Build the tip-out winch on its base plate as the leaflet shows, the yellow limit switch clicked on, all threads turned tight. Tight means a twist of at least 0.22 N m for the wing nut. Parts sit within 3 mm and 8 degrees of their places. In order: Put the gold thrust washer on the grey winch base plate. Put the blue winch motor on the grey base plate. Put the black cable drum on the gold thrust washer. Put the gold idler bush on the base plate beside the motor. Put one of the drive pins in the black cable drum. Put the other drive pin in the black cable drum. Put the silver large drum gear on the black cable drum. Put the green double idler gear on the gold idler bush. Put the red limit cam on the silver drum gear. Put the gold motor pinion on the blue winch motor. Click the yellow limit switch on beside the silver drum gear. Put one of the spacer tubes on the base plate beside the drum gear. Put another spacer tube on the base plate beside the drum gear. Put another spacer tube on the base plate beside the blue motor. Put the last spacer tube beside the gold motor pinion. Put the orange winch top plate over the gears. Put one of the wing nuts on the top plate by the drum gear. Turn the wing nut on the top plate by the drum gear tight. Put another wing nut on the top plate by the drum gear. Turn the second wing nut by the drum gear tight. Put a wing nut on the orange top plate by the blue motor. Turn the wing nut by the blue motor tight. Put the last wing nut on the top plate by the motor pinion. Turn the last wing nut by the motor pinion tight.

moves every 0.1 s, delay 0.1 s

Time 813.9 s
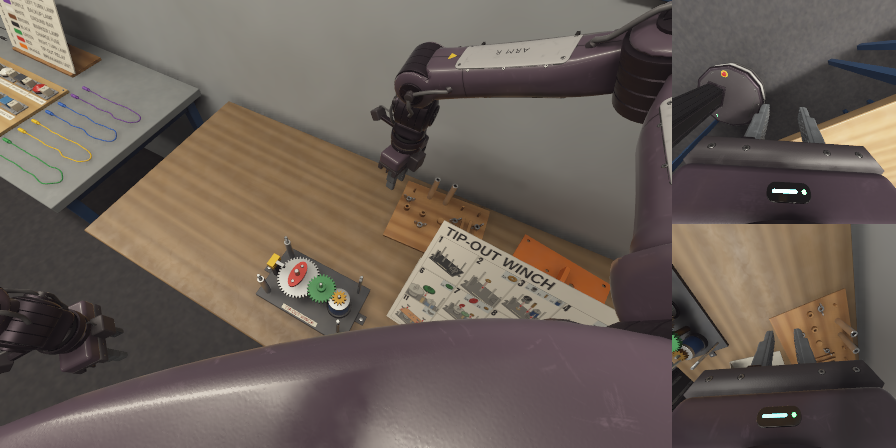C561 R541649360500600500569500573028e583543311 L388668268500600500453500588041e370554211 E490560

R556505525500488500500e512515496
R555507525501489499500e504513499
R548509522501490499500e498514502
R538510517501492500500
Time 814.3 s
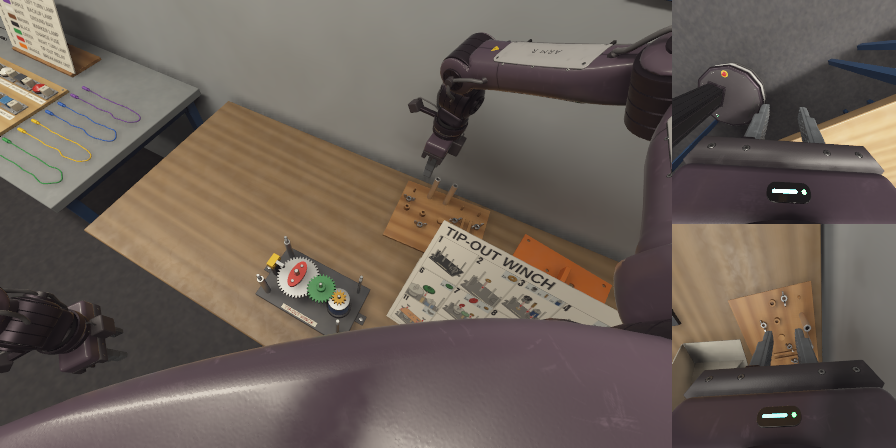C561 R565652372500600500555500583031e588548309 L387668268500600500453500588041e370554211 E490560

R524513509500495500500
R511512504
R503508501e493511502
R501504499e496509501
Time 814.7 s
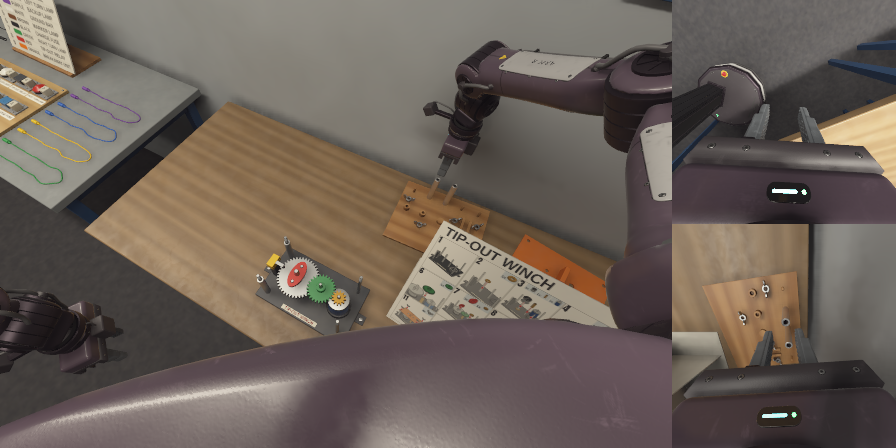C561 R573657376500600500550501587031e586552310 L387668268500600500453500588041e370554211 E490560

R501502498e497506501
Re496503502
hold
hold
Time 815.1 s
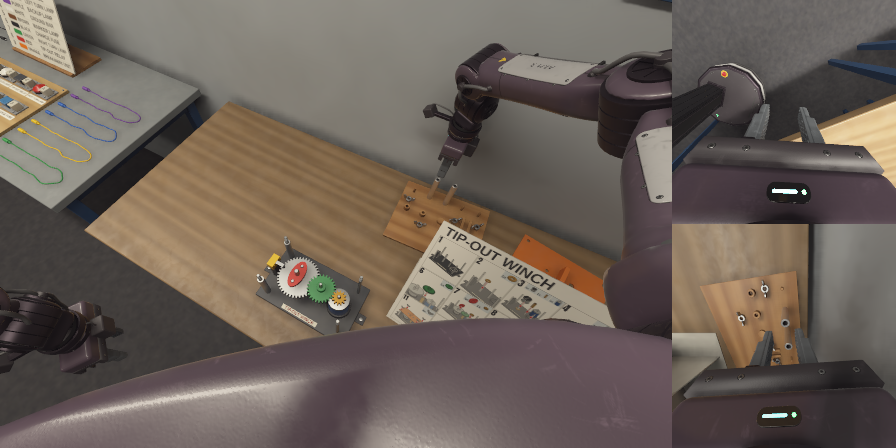C561 R574658376500600500550500587031e586555310 L387668268500600500453500588041e370554211 E490560

hold
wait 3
R500500498
R499500498
hold
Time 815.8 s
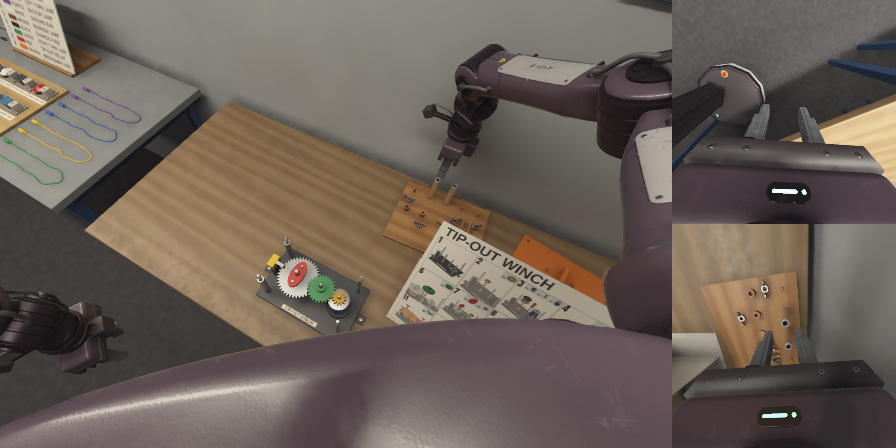C561 R573659376500600500550500587031e586555310 L387669268500600500453500588041e370554211 E490560

hold
R501499498
hold
R501505499
R501515500
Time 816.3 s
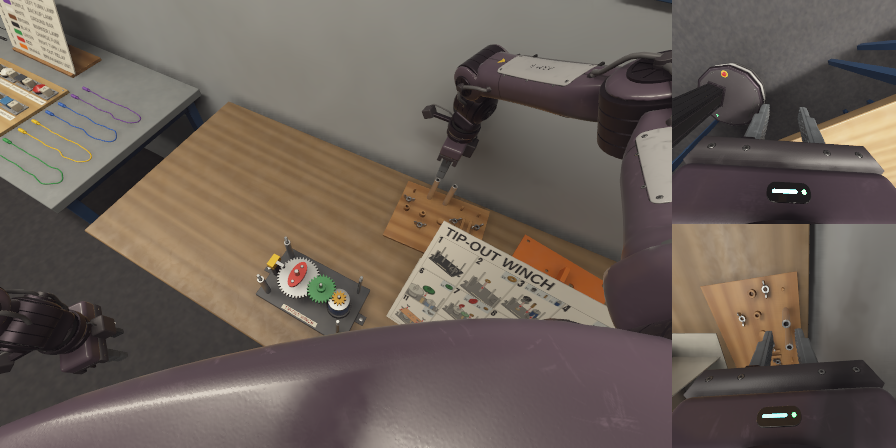C561 R573659376500600500550500587031e586555309 L387669268500600500453500588041e370554211 E490560

R502525500
R502530501
R501528500
R501520499
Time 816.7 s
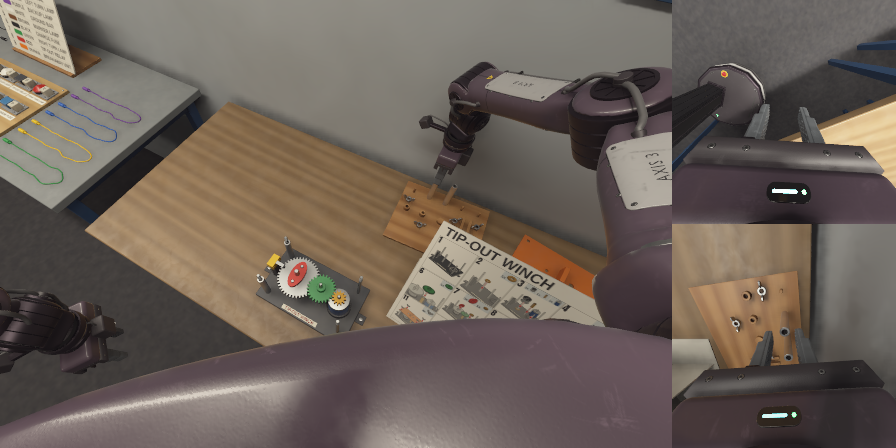C561 R574669376500600500550501587031e581562311 L387669268500600500453500588041e370554211 E490560

R501511498
R501504498
hold
hold
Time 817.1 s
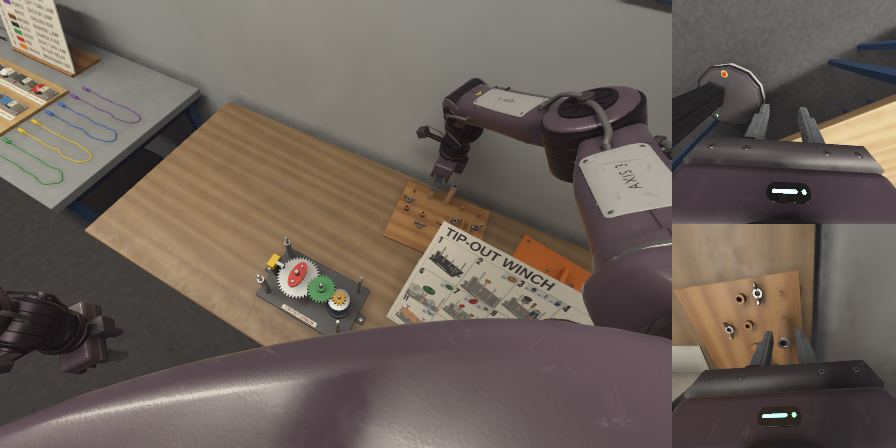C561 R574675376500600500550500587031e578567311 L388669268500600500453500588041e370554211 E490560

R500499499501500499469
hold
R501499498500500500500
hold
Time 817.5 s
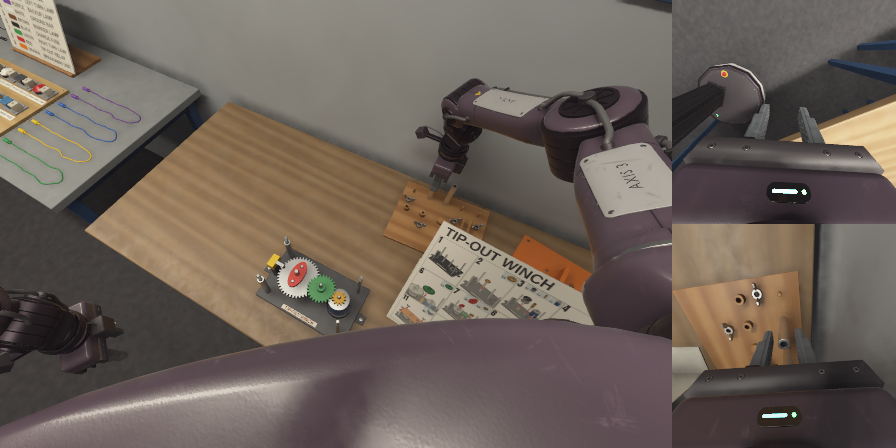C561 R574675377501600501550499587031e578566311 L388669268500600500453500588041e370554211 E490560

hold
hold
hold
hold
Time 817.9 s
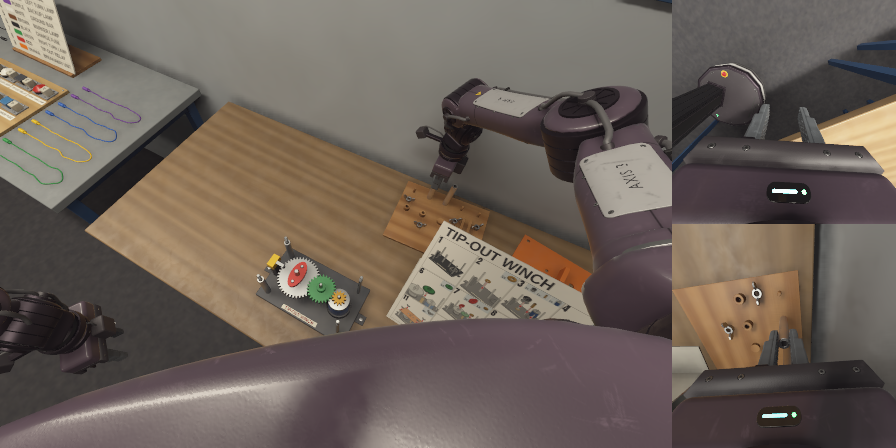C561 R574675377501600500550500587015e578566311 L388669268500600500453500588041e370554211 E490560

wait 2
R500487498
R500474497
R498468493
R491468486
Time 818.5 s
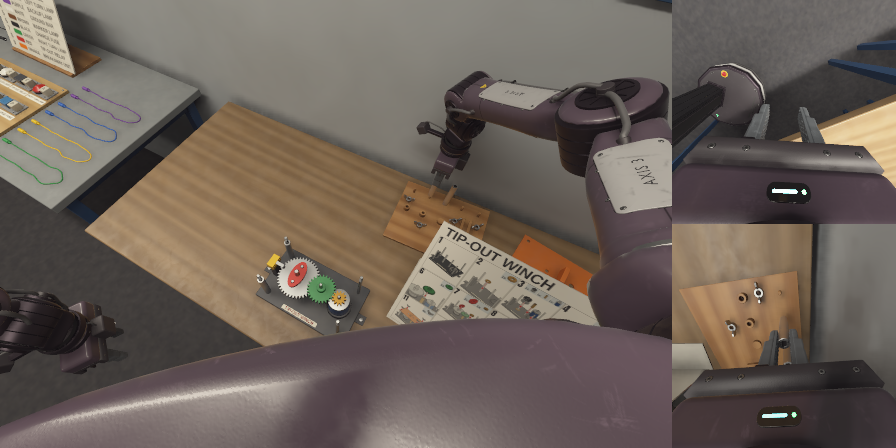C561 R574671376501600500550499587015e582562310 L388669268500600500453500588041e370554211 E490560

R481469473
R472472460e527479487
R467475453e523483487
R464478451e515488489
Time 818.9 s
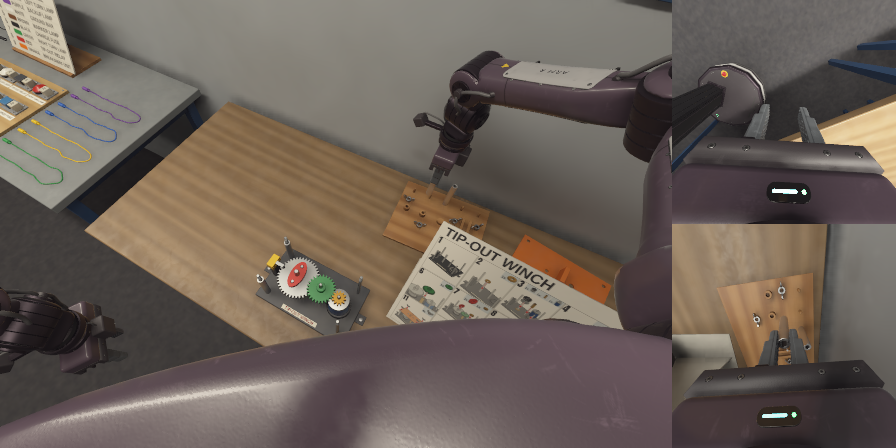C561 R565656366501600501550499587015e594552305 L387668268500600500453500588041e370554211 E490560

R463480451e510491493 Le499499505
R463483451e505494496
R463485450
R462486449
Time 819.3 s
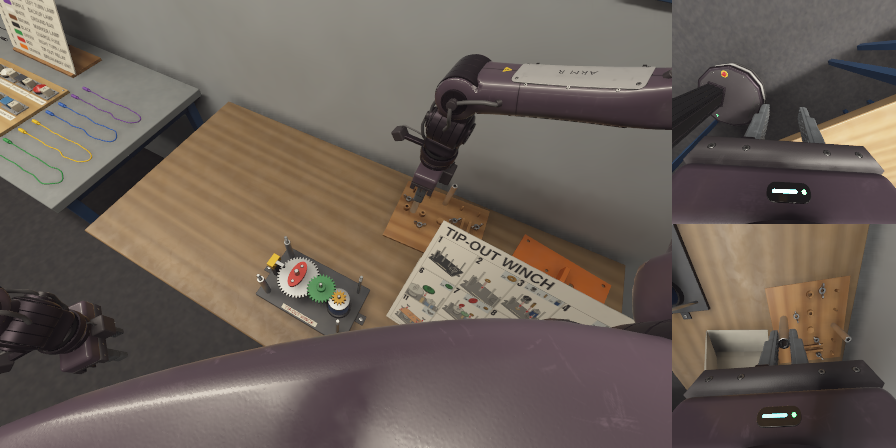C561 R549647345501600501550499587015e601547301 L387669269500600500453500588041e370554211 E490560

R462486450
R463488449
R462490449e476489515
R463492451e471486517
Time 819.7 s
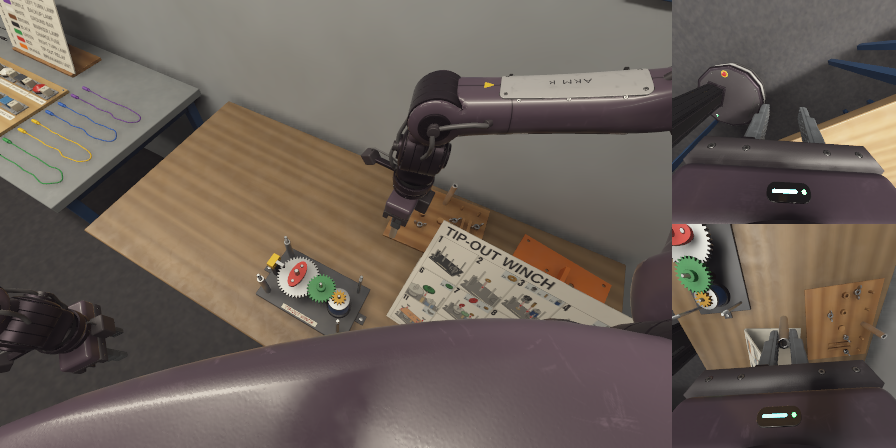C561 R532641324501600501550499587015e598547303 L387668269500600500453500588041e370554211 E490560

R468496457e469493516
R474501463
R483506476
R493511488
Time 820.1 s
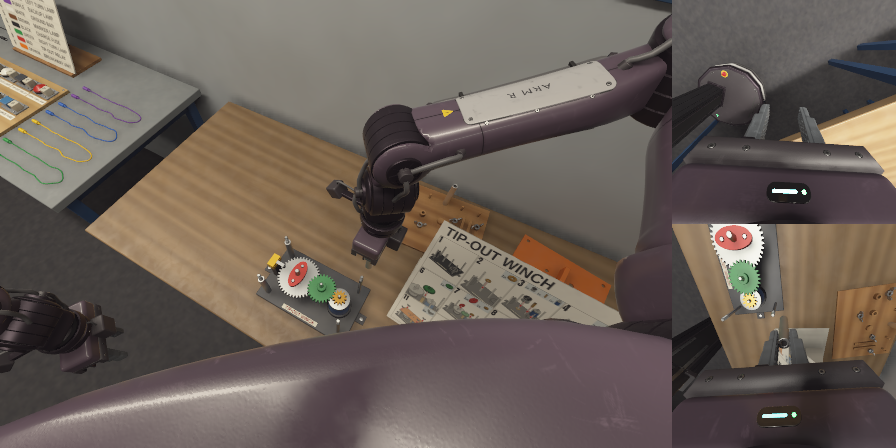C561 R518640305501600501550499587015e585544310 L388669269500600500453500588041e370554212 E490560

R500509495
R502505498
R501502499
hold
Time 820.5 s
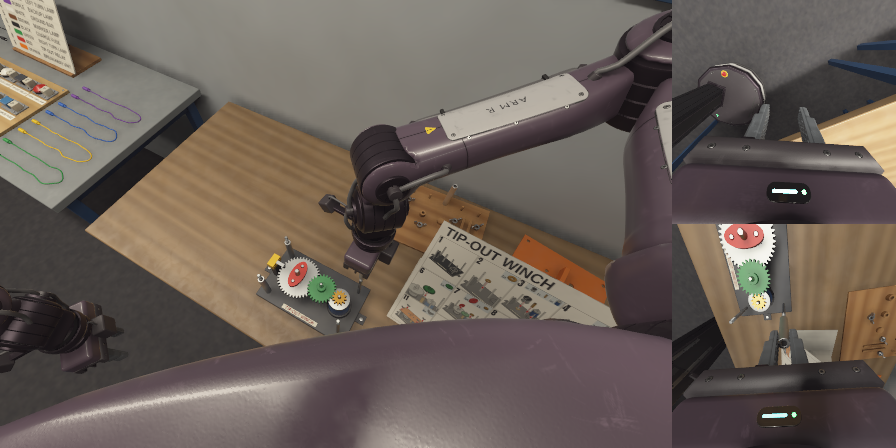C561 R516644302501600500550500587015e582547312 L388669269500600500453500588041e370554212 E490560

R500500499
hold
hold
hold
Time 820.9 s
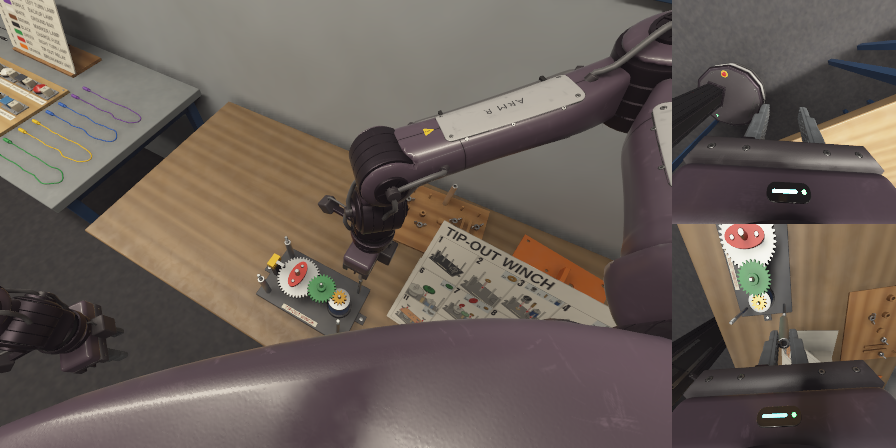C561 R515644302501600500550500587015e582547312 L388669269500600500453500588041e370554212 E490560

hold
R502499500
hold
R502500500
hold
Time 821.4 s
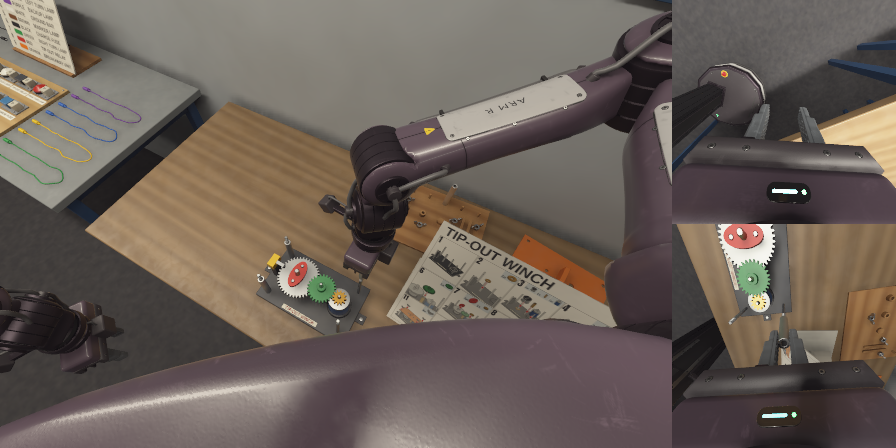C561 R516644302501600500550500587015e582547312 L388669269500600500453500588041e370554212 E490560

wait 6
R500499499500500501500
R500500499
R501502499
R501504499
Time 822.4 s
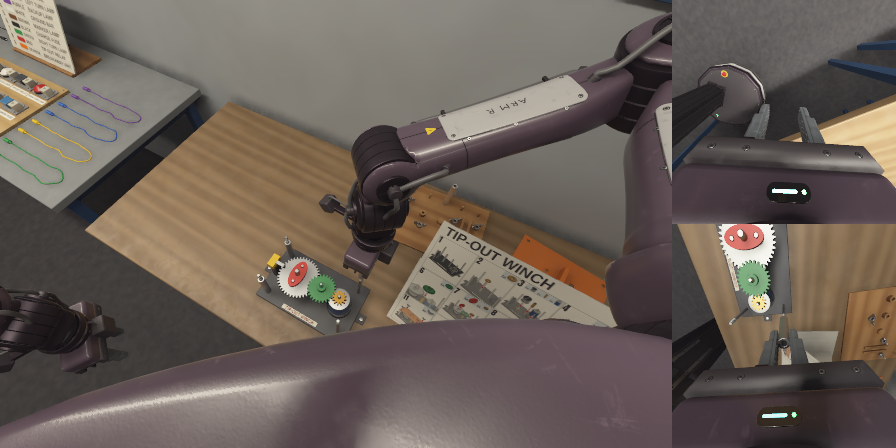C561 R515644302500600500550500587015e583547312 L388669269500600500453500588041e370554212 E490560

R501504499
R501503499
R501503499
R501503499
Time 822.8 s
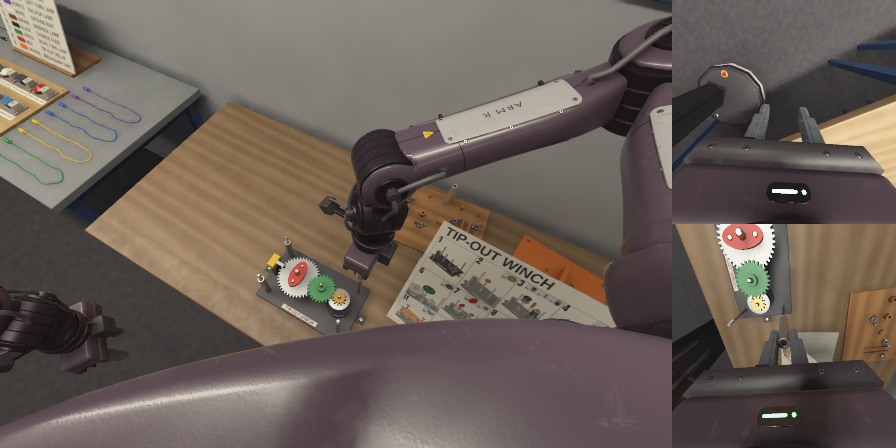C561 R515646302500600500550500587015e582548312 L388669269500600500453500588041e370554212 E490560

hold
hold
hold
R501512499
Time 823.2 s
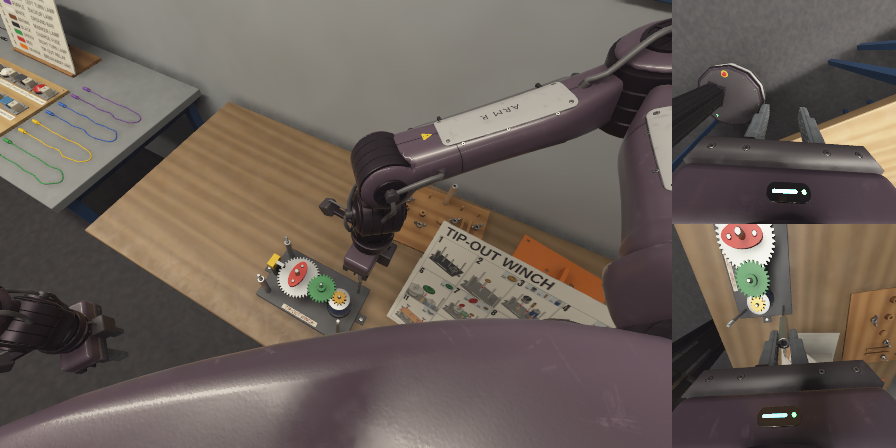C561 R515647302500600500550500587015e582549312 L388669269500600500453500588041e370554212 E490560

R501525499
R502532499
R501534499e494517502
R501536499e491519501
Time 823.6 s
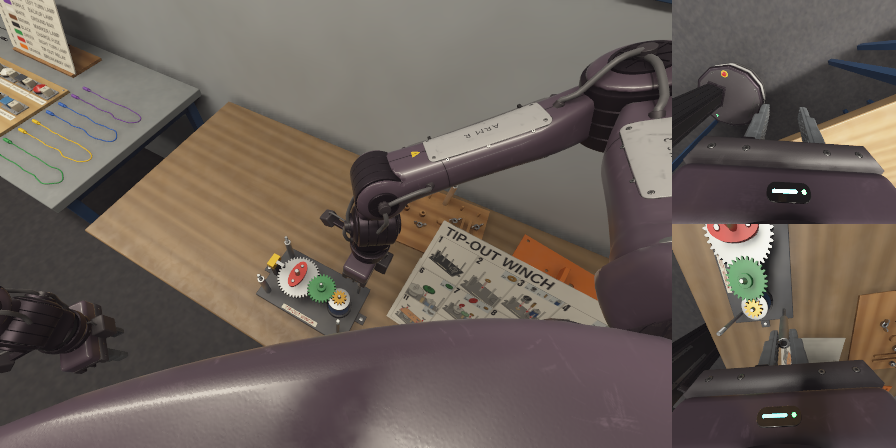C561 R515658302500600500550500587015e581554312 L388669269500600500453500588041e370554212 E490560

R501535499e492518501
R501528499
R501520499500500500510
R502511499500500500508
